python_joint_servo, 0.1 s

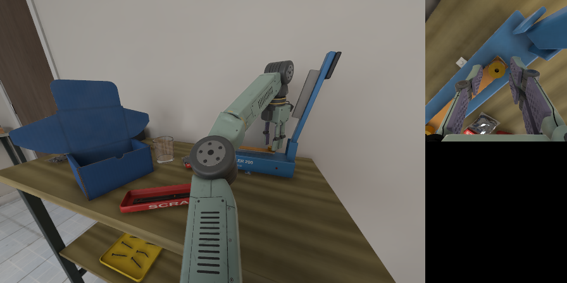R joints -17 122 74 47 75 115 15, 798 -132 1191, 10 -7 -99, -81 -58 -4, 40. Torso joints 616. Base. Camera 248 15 1386, 93 15 -35, 16 -99 0
arm.servo_j([-0.289, 2.132, 1.288, 0.826, 1.302, 2.012, 0.257])
arm.gripper.move(0.040)
torso.move(0.616)
base.move(0.000, 0.000, 0.000)

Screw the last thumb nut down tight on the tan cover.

arm.servo_j([-0.348, 2.157, 1.263, 0.893, 1.284, 1.987, 0.084])
arm.gripper.move(0.050)
